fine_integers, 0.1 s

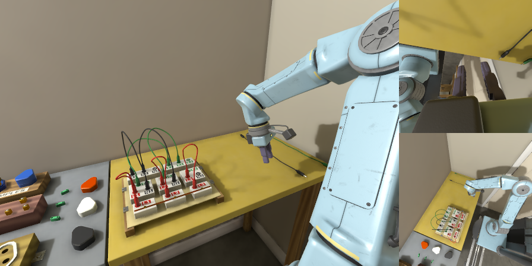R 387 -192 98, -28 -15 -95, 50 -86 -1, 27. Camera 0 198 426, 84 -35 -41, -39 -92 -4
38731,-19155,9789,29212,7880,-4806,2661

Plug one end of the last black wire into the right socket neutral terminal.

38650,-21972,9513,29126,6295,-6641,2660
